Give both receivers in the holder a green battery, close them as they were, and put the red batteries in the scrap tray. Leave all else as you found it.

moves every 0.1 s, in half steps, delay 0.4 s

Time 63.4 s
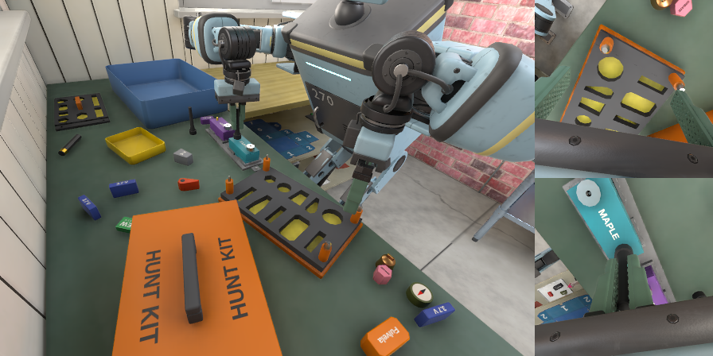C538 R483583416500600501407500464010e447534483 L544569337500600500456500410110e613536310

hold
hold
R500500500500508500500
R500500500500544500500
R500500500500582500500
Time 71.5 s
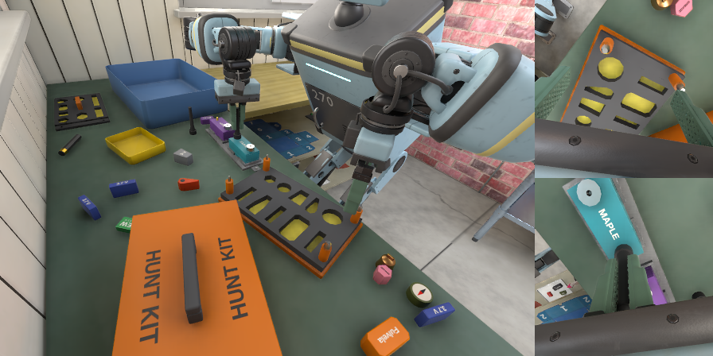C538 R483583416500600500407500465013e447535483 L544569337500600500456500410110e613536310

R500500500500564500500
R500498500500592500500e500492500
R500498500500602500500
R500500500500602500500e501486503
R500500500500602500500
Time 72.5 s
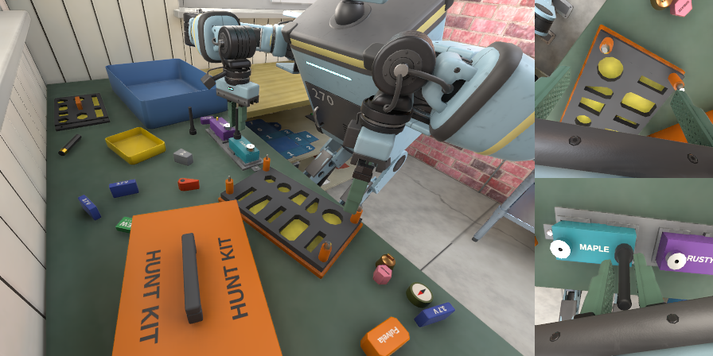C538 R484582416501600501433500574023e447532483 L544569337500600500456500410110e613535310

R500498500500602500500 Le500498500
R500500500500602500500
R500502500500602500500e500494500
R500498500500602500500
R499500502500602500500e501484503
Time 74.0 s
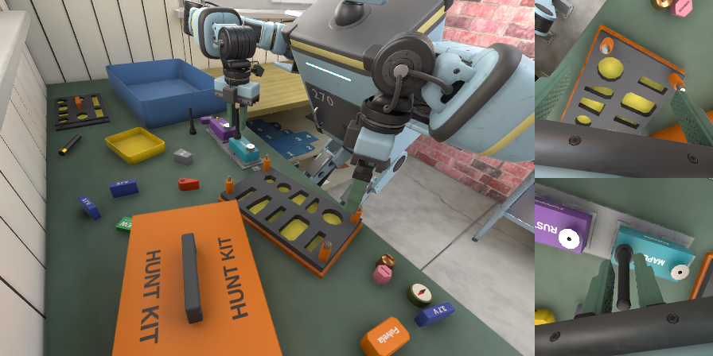C538 R484582416501600501581500441023e448525484 L544569337500600500456500410110e613536310

R500498500498602499500
R500502500498602499500e504484502
R500500500500602500500
R500500500500602500500
R500500500500580500500
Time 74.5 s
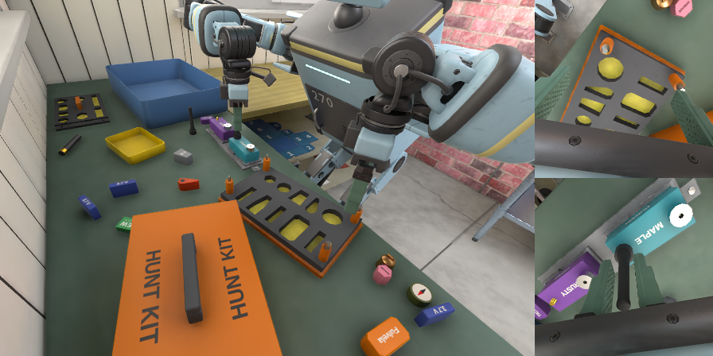C538 R483582416500600501496501400023e449521484 L544569337500600500456500410110e613537310

R500498500500538500500
R500500500
hold
hold
R500500500500500500478
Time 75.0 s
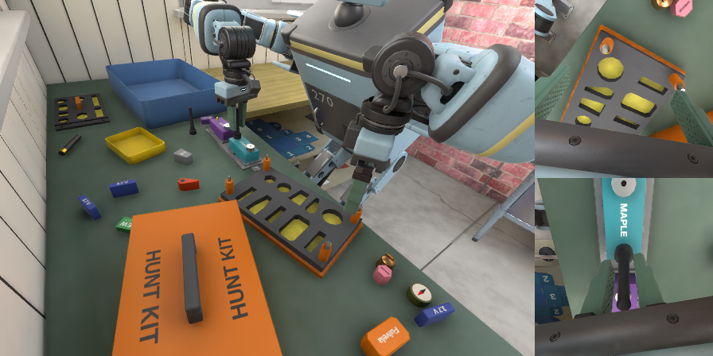C538 R483582416501600500429501430023e449518484 L544569337500600500456500410110e613536310

hold
hold
hold
R500500500500476500500
R500500500500434500500e498506499
R500500500500408500500
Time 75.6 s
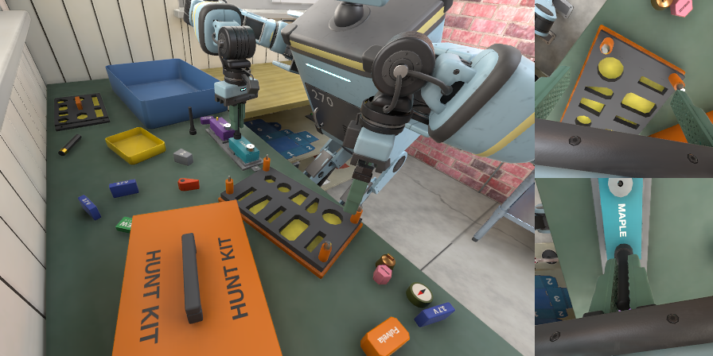C538 R483582416501600500429501430011e449518484 L544569337500600500456500410110e613536310

R500500500500400500500
R500500500500398500500e498512499
R500500500500398500500
R500500500500398500500
R500500500500398500500e500508496
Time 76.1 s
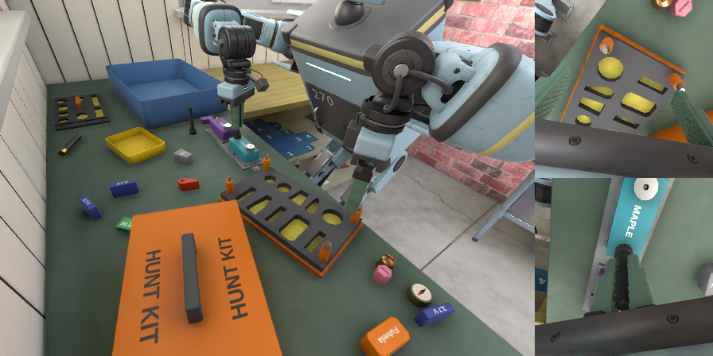C538 R484582416500600500473500404010e449521484 L544569337500600500456500410110e613536310

R500500500500398500500
R500500500500398500500
R500500500500398500500
R500500500502396501500e499508497
R500500500502396501500
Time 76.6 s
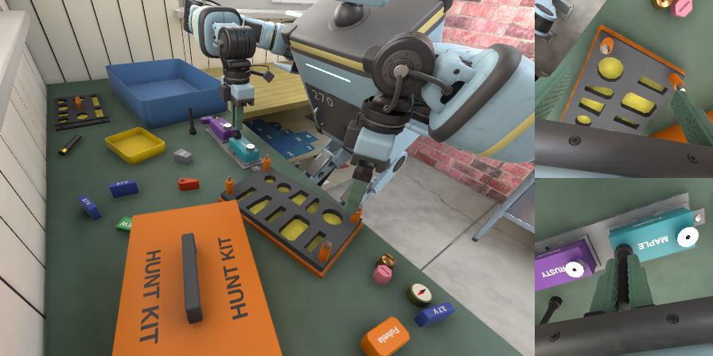C538 R483582416500600500565500424010e448524484 L544569337500600500456500410110e613536310

R500498500500398500500
R500500500500398500500e498504499
R500502500500398500500
R500500500500398500500
R500500500500398500500
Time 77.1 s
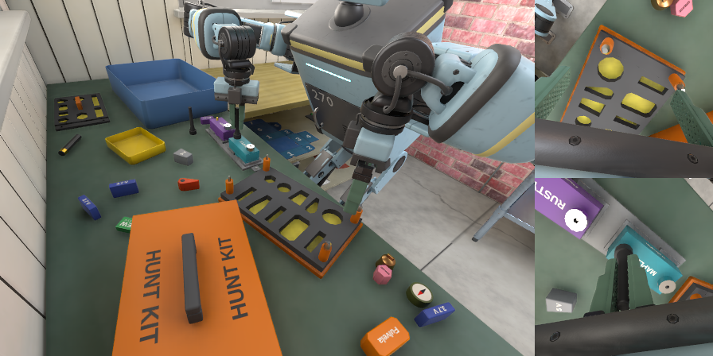C538 R484582416500600501599500511010e448528483 L544569337500600500456500410110e613536310

R500500500500398500500e500504500
R500500500500398500500
R500500500500398500500
R500502500500396500500
R500498500500396500500
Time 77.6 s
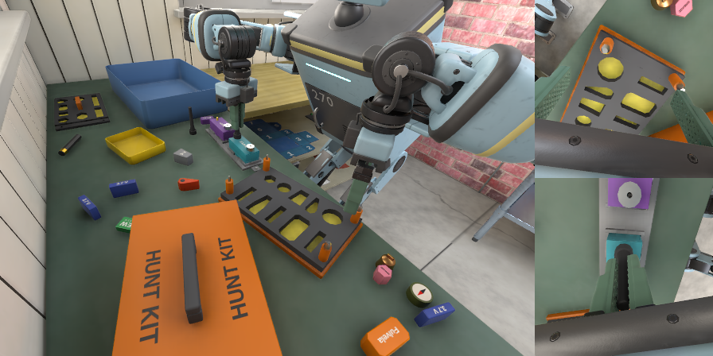C538 R483582416500600500546500589010e447530483 L544569337500600500456500410110e613535310

R500498500500398500500e499502497
R500500500500398500500
R500498500500398500500
R500498500500398500500e501506498
R500502500500398500500
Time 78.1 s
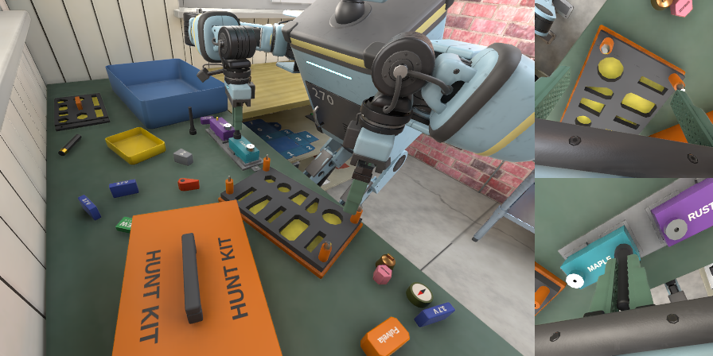C538 R483582416500600500452500588010e447532483 L544569337500600500456500410110e613536310

R500502500500398500500e500504500
R500502500500398500500
R500496500500420500500
R500494500500462500500
R500494500
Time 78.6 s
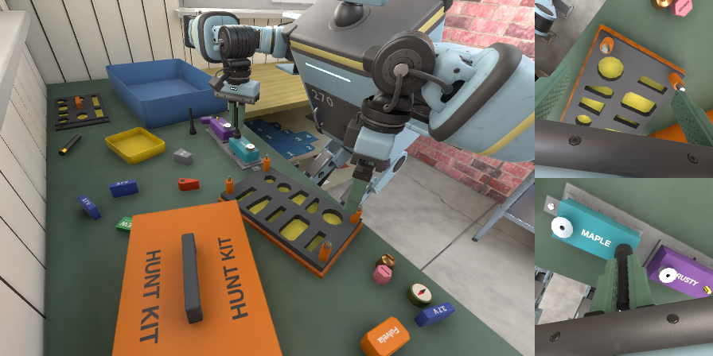C538 R483582416500600500400500510010e447534483 L544569337500600500456500410110e613536310

R500492500
R500494500
hold
hold
R500484496500506500500
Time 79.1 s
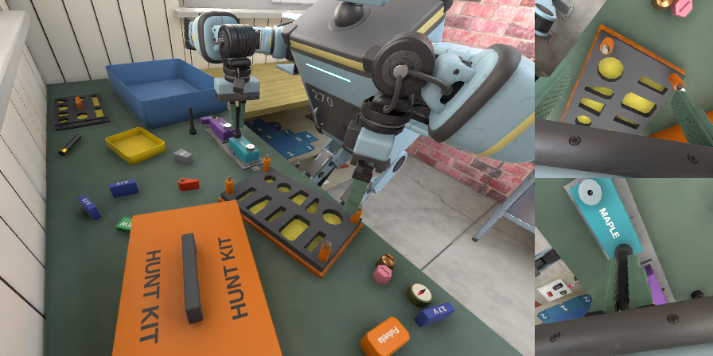C538 R483581416500600500407500464010e447535483 L544569337500600500456500410110e613536310

R498470490500518500500
R497468477500544500500e506472483
R494476464500570500500e509474469
R492488459500586500500e510480467
R494498460500592500500e509488469
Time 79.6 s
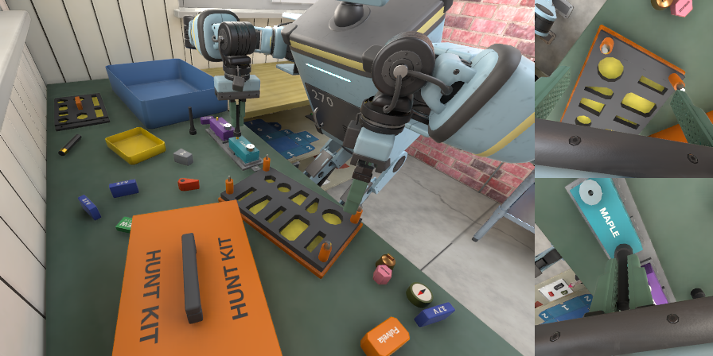C538 R483578415500600500405500468010e447533482 L544569337500600500456500410110e613536310

R494502460500594500500e509492469
R493508462500596500500e509492471
R493508462499596502500
R493508462497596501500
R493512462497596501500
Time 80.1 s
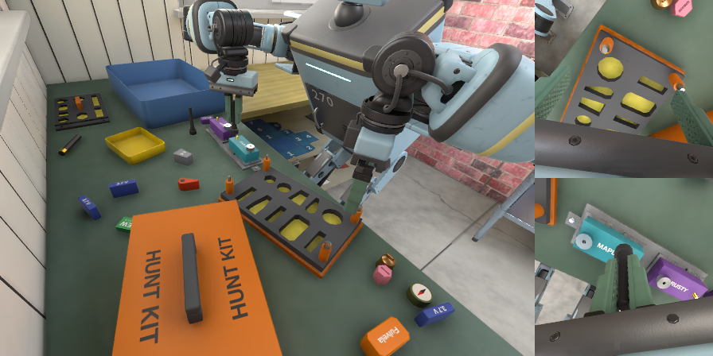C538 R482574405500600501408500539010e450528473 L544569337500600500456500410110e613536310

R494516464500594500500e510494472
R494518464500594500500
R494520464500596500500
R494526469500596500500
R495528472500594500500e510506478
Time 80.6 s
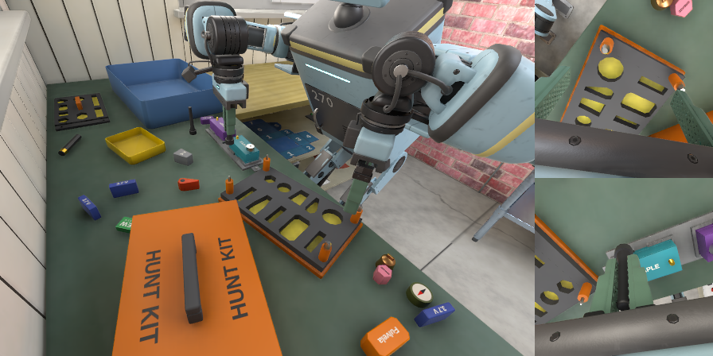C538 R480577395500600500475500597010e453527465 L544569337500600500456500410110e613536310

R495536476498588499500e509504480
R497542481497578501500
R499544488499552502500
R498540495500524500500
R499528497500508500500
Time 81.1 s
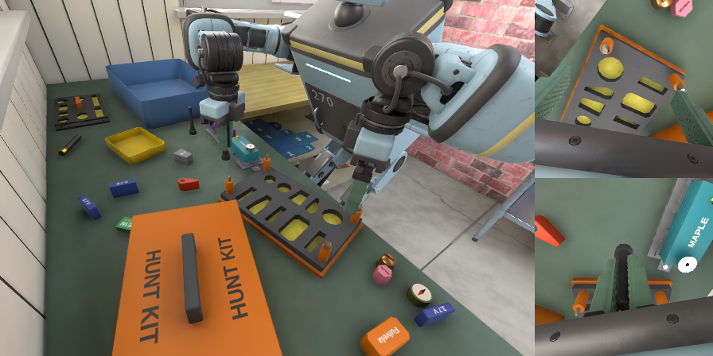C538 R478584386501600501561499579010e456528459 L544569337500600500456500410110e613536310

R500516500
R500508500500500500500
hold
hold
R500502500500500500526
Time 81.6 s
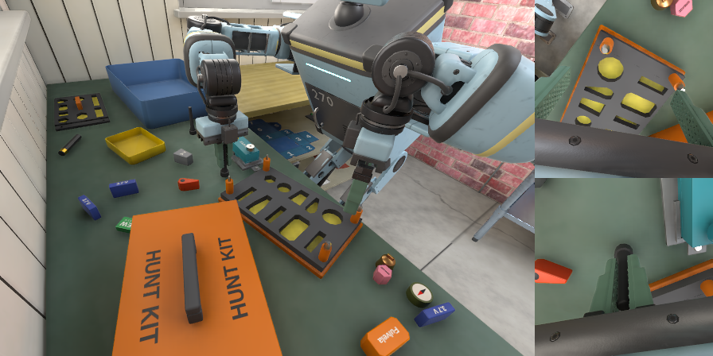C538 R478594384500600500583500555010e456533457 L544569337500600500456500410110e613536310

hold
hold
hold
R500498500
R500484500
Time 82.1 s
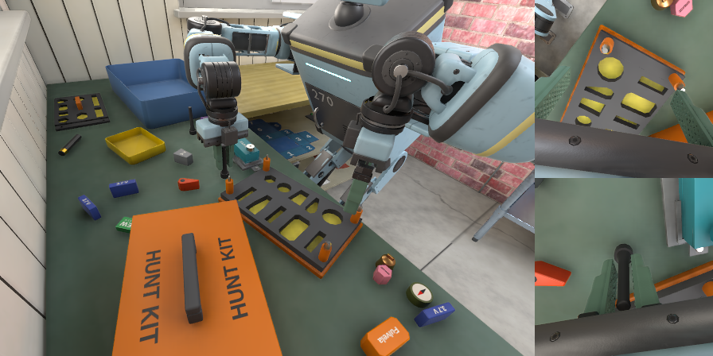C538 R478594384500600500584500555032e456533457 L544569337500600500456500410110e613536310

R500464500
R499440502
R501424503500502500500
R505434504500510500500e505460504 Le500498500
R509454509500522500500e503464508
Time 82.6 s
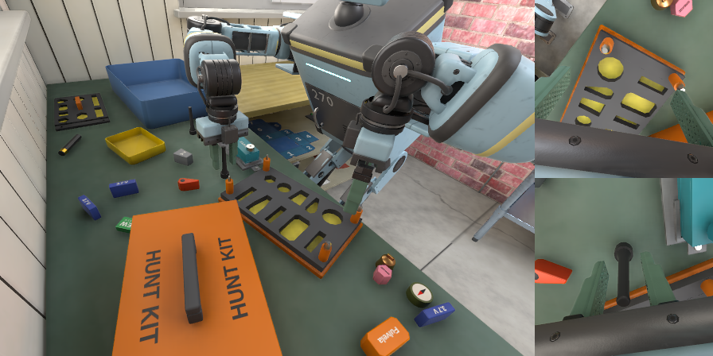C538 R478591384500600500583500555036e456531457 L544569337500600500456500410110e613536310

R514476513500548500500
R518494519501574498500
R518502519501586498500
R516504518500588500500e497488512
R517506516500590500500e500480511
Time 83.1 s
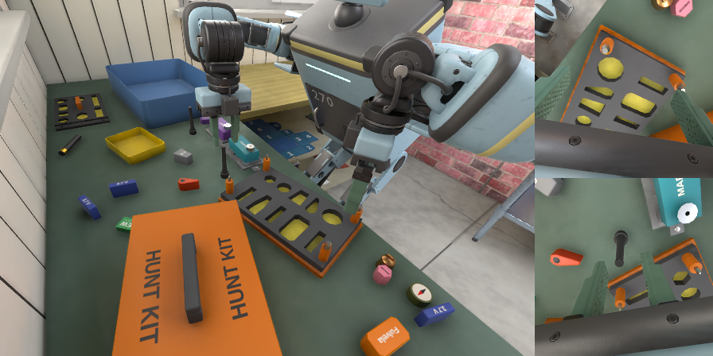C538 R480576385500600500593500537036e457523459 L544569337500600500456500410110e613536310

R517506516500590500500
R515506515500590500500
R515506515500592500500
R515506515500592500500e500484509
R516506518500590500500e503478508
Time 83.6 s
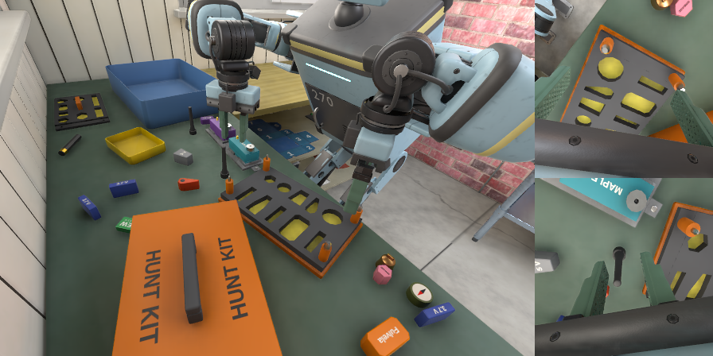C538 R485577390500600500590500456036e456519462 L544569337500600500456500410110e613536310

R516506518498590499500e503480508
R515506515498590499500e500486509
R515508515501590498500e502486505
R515510515501590498500e505482504
R515512515500584500500
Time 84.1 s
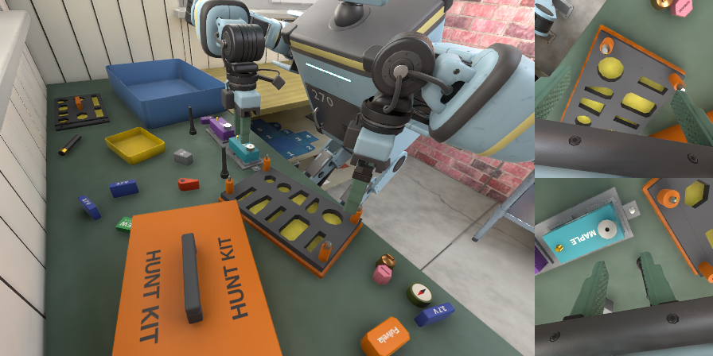C538 R489579395500600500524500403036e456515464 L544569337500600500456500410110e613536310

R515514515500574500500
R510516511500550500500
R506518507500528500500
R503512503500512500500
hold
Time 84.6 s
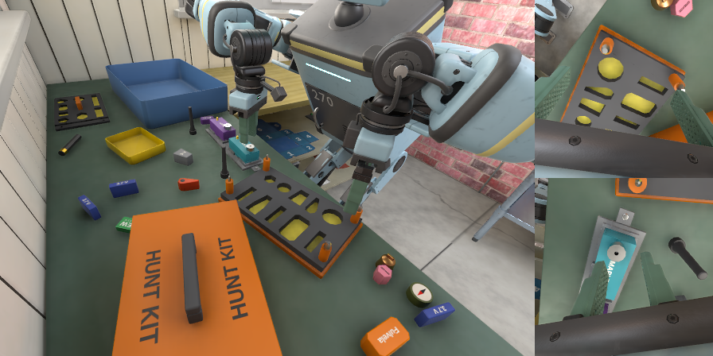C538 R493582399500600500447500415036e457511466 L544569337500600500456500410110e613536310

hold
hold
R501510498500502500500
R501520498500504500500
R500524500500504500500
R498522499500504500500
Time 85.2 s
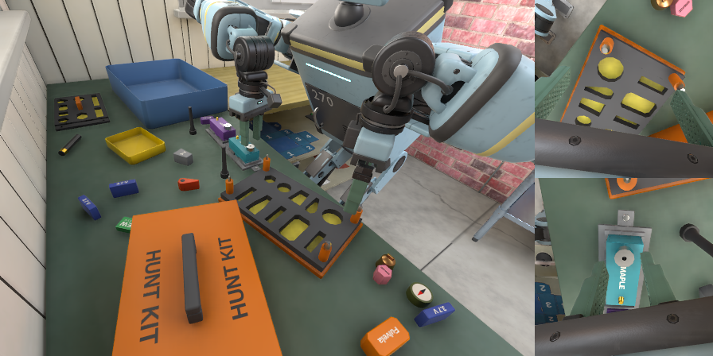C538 R494584400500600500437500423036e457512465 L544569337500600500456500410110e613536310

R498516499
R500510500
hold
hold
hold
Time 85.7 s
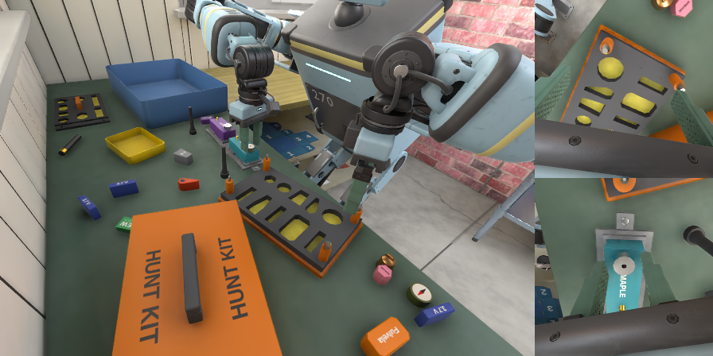C538 R494589400500600501434501425036e456514464 L544569337500600500456500410110e613536310

R500500500500500500464
hold
hold
hold
hold
hold
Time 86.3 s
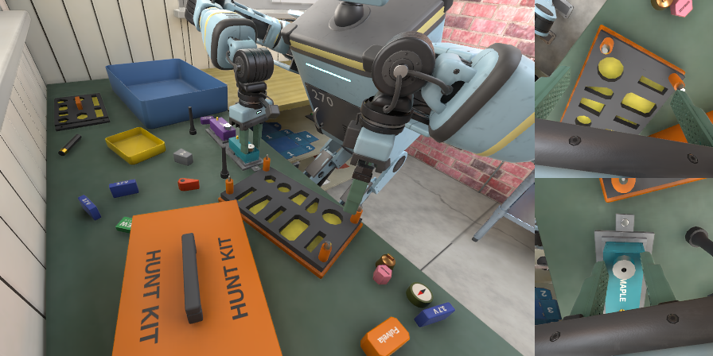C538 R494590400500600500434501425026e456515464 L544569337500600500456500410110e613536310

R500500500500478500500
R500500500500436500500e497506501
R500500500500408500500
R498500499500398500500
R500500500502398501500e496514500
R500500500502398501500
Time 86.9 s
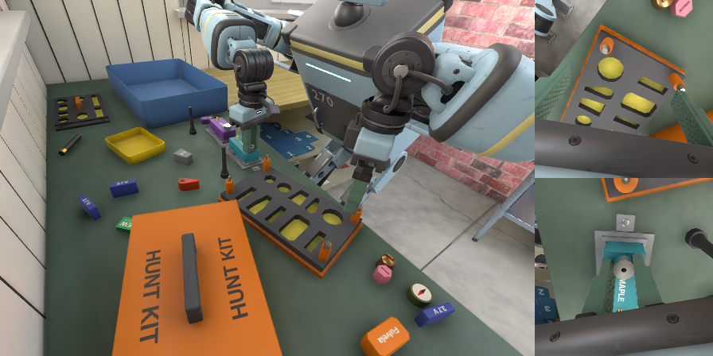C538 R494590400500600500445501417021e456516464 L544569337500600500456500410110e613536310

R500500500500398500500e498510499
R500500500501398498500
R500500500501398498500
R500500500500398500500e498510499
R498500499500396500500
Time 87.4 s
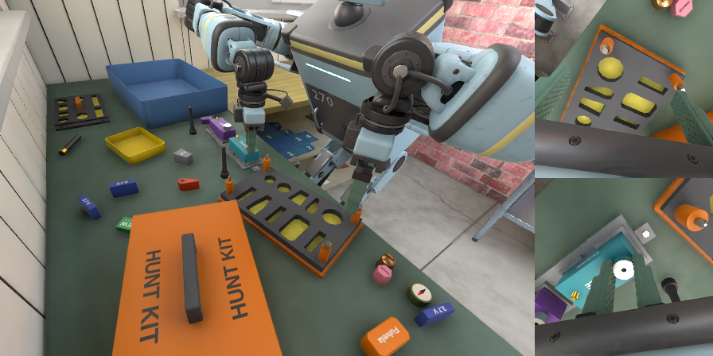C538 R494590400500600501537501407021e455520464 L544569337500600500456500410110e613536310

R498500499502396501500
R500500500502398501500
R500500500500398500500e497508501
R500500500500398500500
R500500500500398500500
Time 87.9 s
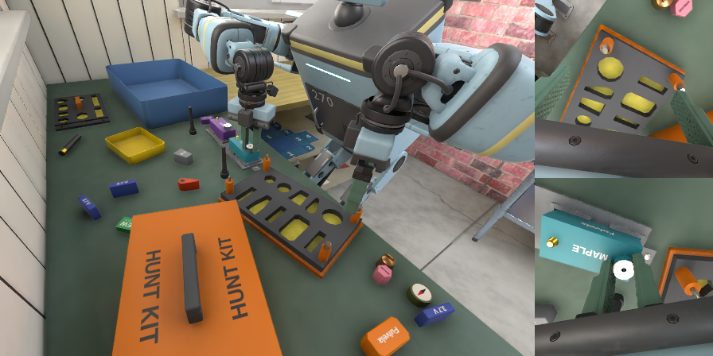C538 R494590400501600500598500479021e454524465 L544569337500600500456500410110e613536310

R500500500500398500500e498506499
R500500500500398500500
R500500500500398500500
R500500500500396500500e501504498
R500500500500396500500 Le503502499
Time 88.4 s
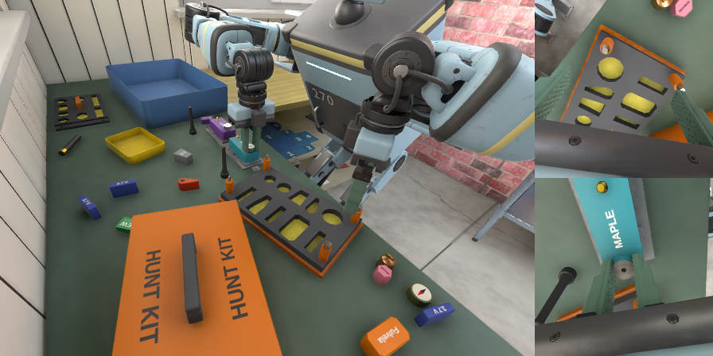C538 R494590400500600500572499569021e453526465 L544569337500600500456500410110e613535310

R500500500500398500500
R500500500500398500500
R500500500500398500500e501502498
R500500500500398500500
R500500500500398500500
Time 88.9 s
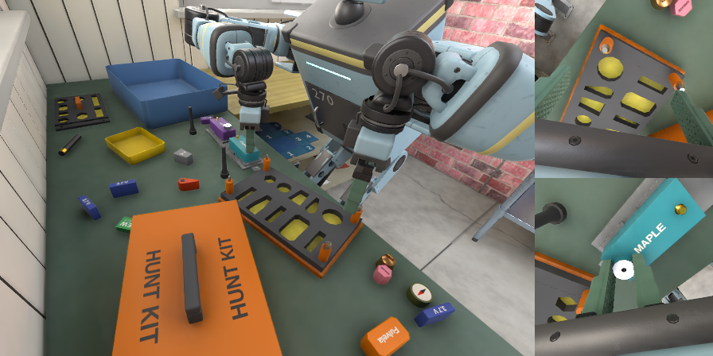C538 R494590400501600500483500599021e453529465 L544569337500600500456500410110e613536310

R500500500500398500500
R500500500500398500500e501500498
R500500500500396500500
R500500500500396500500
R500500500500422500500
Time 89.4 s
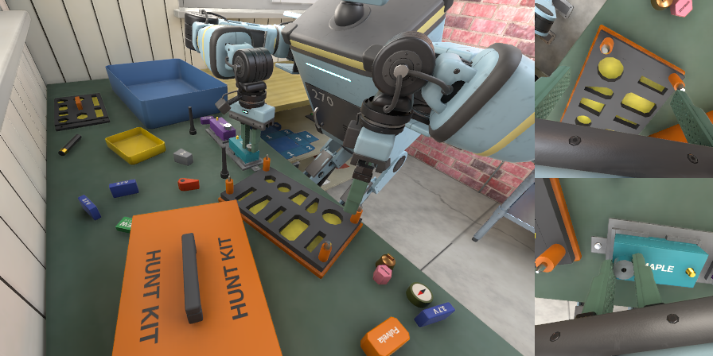C538 R494590400501600500409500541021e452532465 L544569337500600500456500410110e613536310

R500500500500464500500
R500500500500490500500
hold
hold
R500500500500500500513
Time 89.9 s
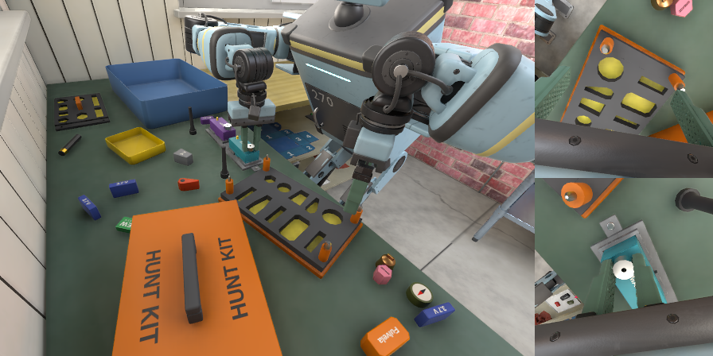C538 R494590400500600500408501460020e452533465 L544569337500600500456500410110e613536310

hold
hold
hold
R500500500500524500500
R500500500500566500500e499492502
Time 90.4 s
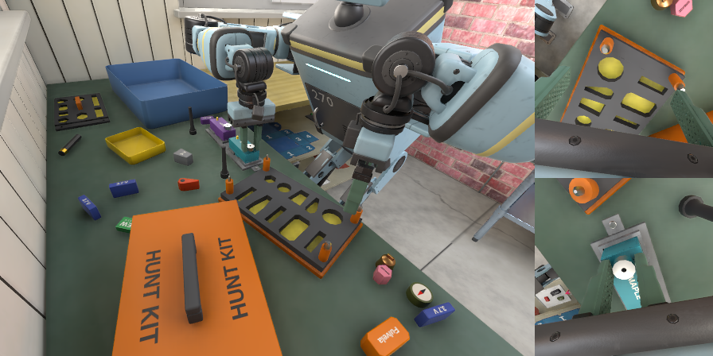C538 R494590400500600500409501458033e452533465 L544569337500600500456500410110e613536310

R500500500500594500500
R500498500500600500500e503488499
R500498500500602500500
R500502500500602500500
R500504500500602500500e500496500
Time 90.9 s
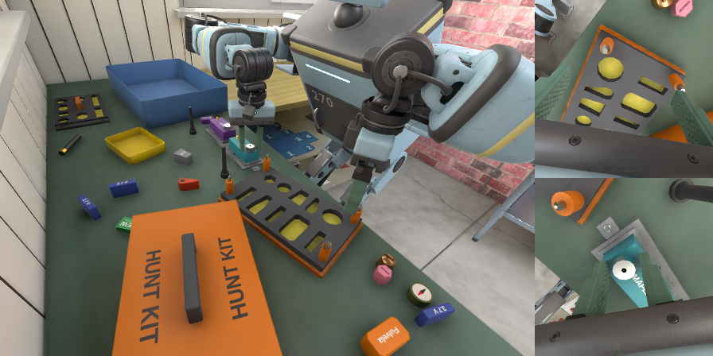C538 R494590400501600500400501500033e452532465 L544569337500600500456500410110e613537310

R500498500500602500500
R500498500500602500500e503486497
R500500500500602500500
R500500500500602500500
R500500500500604500500e501492498 Le500502500
